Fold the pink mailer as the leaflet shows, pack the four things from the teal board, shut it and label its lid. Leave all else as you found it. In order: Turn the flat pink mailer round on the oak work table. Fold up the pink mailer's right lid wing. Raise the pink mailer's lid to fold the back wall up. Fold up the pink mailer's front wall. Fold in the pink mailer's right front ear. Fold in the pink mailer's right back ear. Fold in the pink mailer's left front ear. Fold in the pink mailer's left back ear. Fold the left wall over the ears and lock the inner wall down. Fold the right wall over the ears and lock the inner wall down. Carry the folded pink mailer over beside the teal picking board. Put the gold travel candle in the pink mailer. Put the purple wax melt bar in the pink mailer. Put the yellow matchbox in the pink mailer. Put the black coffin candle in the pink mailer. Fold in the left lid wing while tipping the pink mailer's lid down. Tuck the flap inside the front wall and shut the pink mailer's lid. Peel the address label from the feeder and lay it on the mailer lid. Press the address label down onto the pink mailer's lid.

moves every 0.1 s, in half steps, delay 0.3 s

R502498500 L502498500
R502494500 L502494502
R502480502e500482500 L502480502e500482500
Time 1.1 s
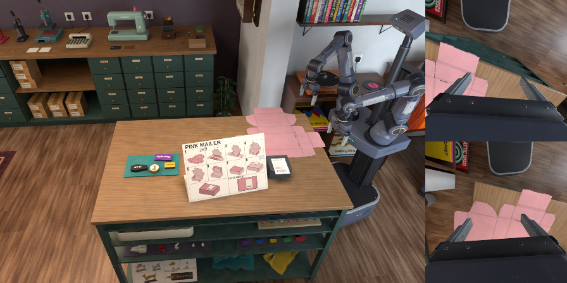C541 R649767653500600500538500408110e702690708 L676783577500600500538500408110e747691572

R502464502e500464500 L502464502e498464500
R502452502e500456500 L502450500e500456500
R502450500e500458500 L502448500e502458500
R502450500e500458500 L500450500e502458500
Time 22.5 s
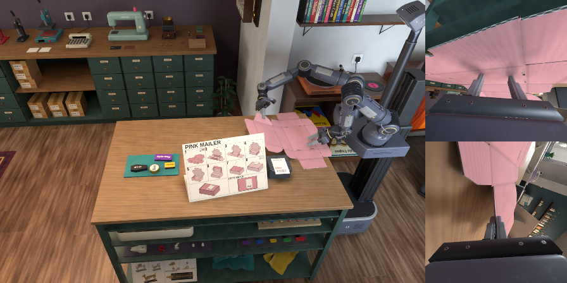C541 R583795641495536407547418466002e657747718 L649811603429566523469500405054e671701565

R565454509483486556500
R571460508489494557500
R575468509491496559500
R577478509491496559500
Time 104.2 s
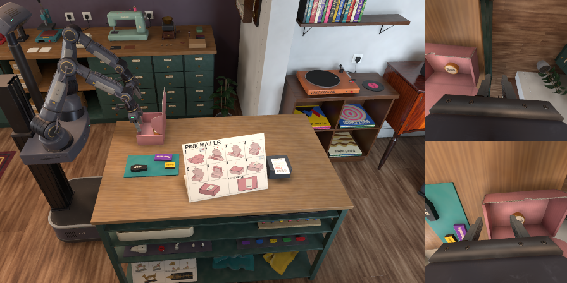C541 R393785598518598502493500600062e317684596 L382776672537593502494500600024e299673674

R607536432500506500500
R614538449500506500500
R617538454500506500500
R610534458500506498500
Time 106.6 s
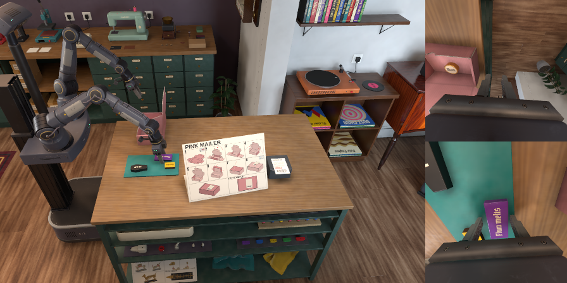C541 R430811562517599500501500600061e355713578 L382776672537593502494500600024e299672674

R498498500500500500497
hold
R498498500500500498497
hold
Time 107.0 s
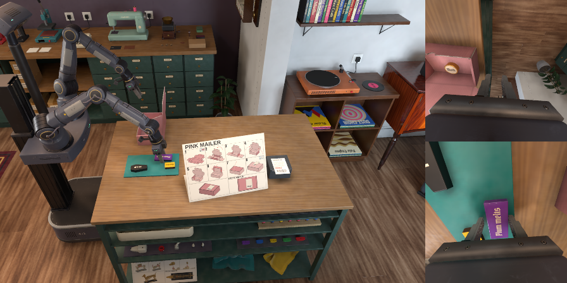C541 R430811562517599500501500600053e355713578 L382776672537593502494500600024e299672674

R498498498500500500497
hold
R498500498500500500497
hold
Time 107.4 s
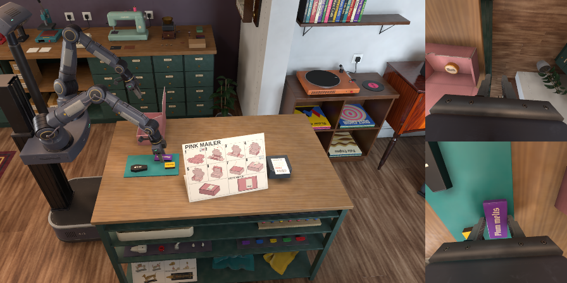C541 R430811562518598500501500600047e354712578 L382776672537593502494500600024e299672674

R498498500500500500497
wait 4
R498464500
R490428502
R456416517500498500500
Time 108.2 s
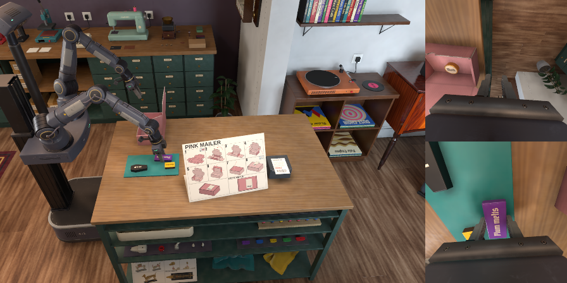C541 R430811562517598500501500600045e354712578 L382776672537593502494500600024e299672674

R420424530500496500500
R396442541500494500500e420418528
R385456547500494500500e412424530
R384466554500494500500e409434526
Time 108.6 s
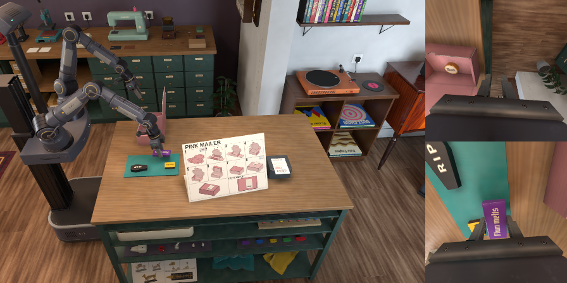C541 R427799563517598500501500600045e349704579 L382776672537593502494500600024e299672674

R390468563500494500500
R415476584500496502500
R444484609
R472492624
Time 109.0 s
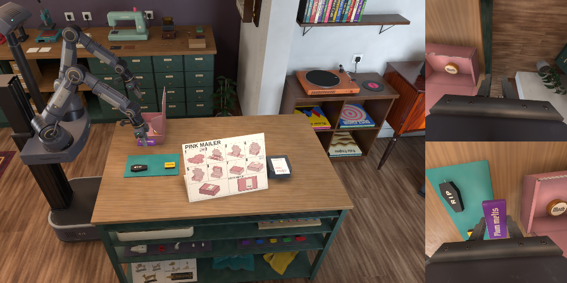C541 R404789574518598501496500600045e330686585 L382776672537593502494500600024e299672674

R495496627e478528574
R511498626
R523498624
R531500626
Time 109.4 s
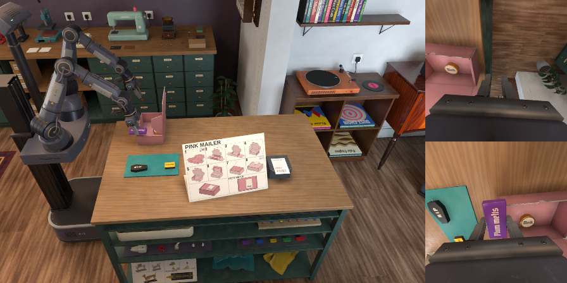C541 R392785595518598501495500600045e317683594 L382776672537593502494500600024e299673674

R535506622
R530538600
R523570575e532576547
R512588538
